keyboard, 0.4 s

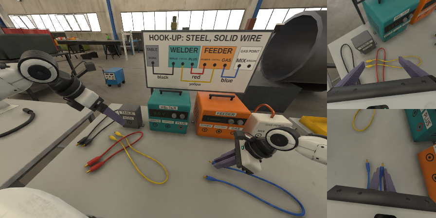R 244 478 265, -38 90 21, 42 -3 91, 13. L -223 292 372, 27 88 39, 83 0 -56, 128. Base. Head 26 35. Camera 528, 0 57 82, 100 0 0

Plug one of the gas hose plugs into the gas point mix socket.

R> d83 r11 w19 i6 e23 l7 x13
